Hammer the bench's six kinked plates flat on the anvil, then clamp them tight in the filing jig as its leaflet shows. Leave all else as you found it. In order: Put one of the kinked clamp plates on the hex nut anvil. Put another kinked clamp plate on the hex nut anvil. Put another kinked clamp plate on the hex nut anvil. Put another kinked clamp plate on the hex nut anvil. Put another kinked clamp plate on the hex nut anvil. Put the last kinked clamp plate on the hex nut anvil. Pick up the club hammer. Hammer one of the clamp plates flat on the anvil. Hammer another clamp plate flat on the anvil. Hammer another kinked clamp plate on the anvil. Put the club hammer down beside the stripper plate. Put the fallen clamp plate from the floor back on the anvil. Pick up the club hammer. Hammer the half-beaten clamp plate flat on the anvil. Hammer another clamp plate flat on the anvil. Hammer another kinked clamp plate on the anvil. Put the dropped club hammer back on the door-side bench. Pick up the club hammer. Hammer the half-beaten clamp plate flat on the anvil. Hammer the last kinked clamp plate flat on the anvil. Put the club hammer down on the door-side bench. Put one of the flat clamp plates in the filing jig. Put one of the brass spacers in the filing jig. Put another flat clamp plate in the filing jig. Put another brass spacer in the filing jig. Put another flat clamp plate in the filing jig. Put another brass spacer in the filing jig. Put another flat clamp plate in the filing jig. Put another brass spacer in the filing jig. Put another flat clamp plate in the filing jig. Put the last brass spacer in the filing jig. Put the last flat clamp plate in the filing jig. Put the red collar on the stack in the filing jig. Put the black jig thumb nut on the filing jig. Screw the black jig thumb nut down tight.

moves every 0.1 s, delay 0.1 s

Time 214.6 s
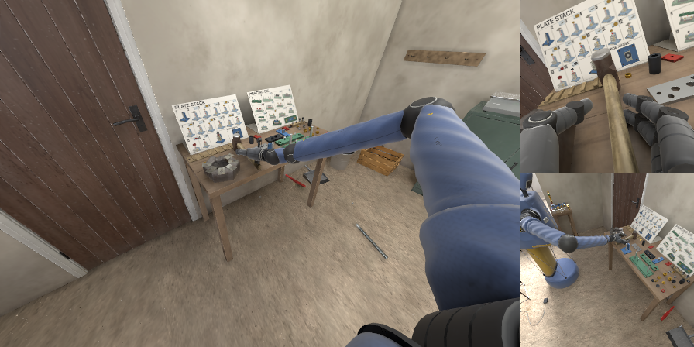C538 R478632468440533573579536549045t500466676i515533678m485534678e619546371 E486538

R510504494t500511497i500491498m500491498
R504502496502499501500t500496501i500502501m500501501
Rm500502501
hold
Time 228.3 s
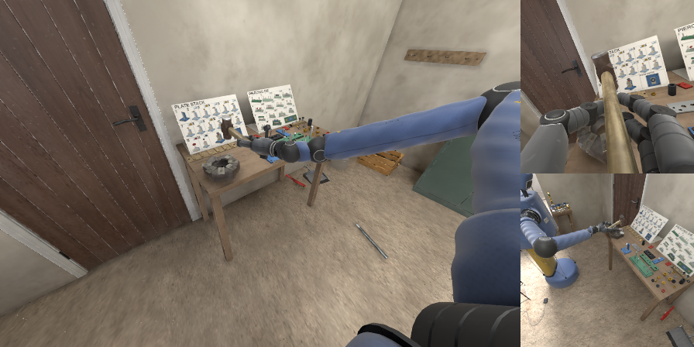C538 R480592427429520567569535563007t500488673i515525680m485510676e643531352 E486538

Re504508499
Re504509499
R498495497502499503500
R499494494499497503500e507503496
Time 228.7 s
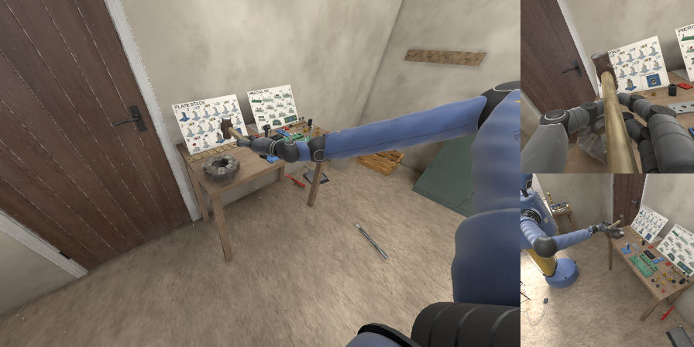C538 R480592426428520567569535563007t500488673i515525680m485510676e643531352 E486538

R506530486494497499500e508510496
R520596475488498491500e504527502
R517579481e505525502
R493462507507500507500e504501497
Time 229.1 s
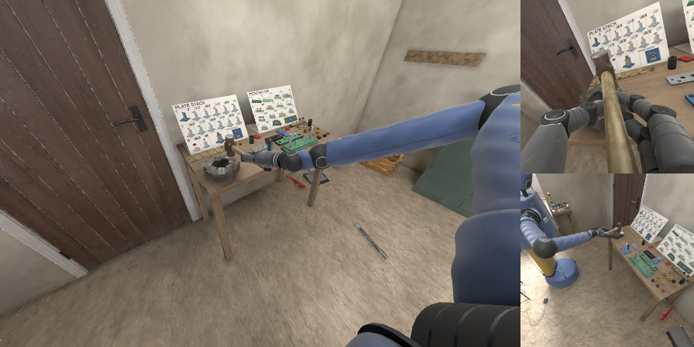C538 R485617420429536561570538560006t500487673i515524680m485508675e644536353 E486538

R478401518513500513500e503486495
R481418512512500511500
R502509492502500500500e506512499
R522596480491500491500e502530504
